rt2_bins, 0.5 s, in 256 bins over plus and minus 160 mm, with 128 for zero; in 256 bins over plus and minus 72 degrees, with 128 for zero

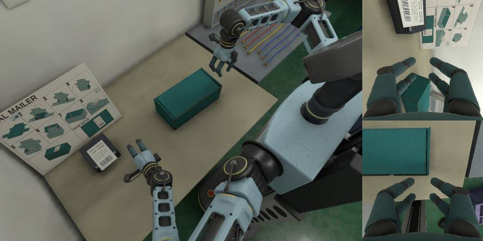R 418 -124 1031, 0 1 -100, -9 -100 -1, 30, tips 19 -23 131, 19 23 131, -19 23 131, -19 -23 131. L 423 348 954, 87 -13 -47, 47 -8 88, 26, tips 19 21 131, 19 -21 131, -19 -21 131, -19 21 131. Base. Camera 87 426 1722, 35 -33 -88, -70 -72 -1

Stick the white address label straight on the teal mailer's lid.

0 128 133 128 127 128 128 186 128 128 128 128 128 128 128 128 128 128 128 128 128 133 126 128 128 128 195 128 128 128 128 128 128 128 128 128 128 128 128 128 201 128
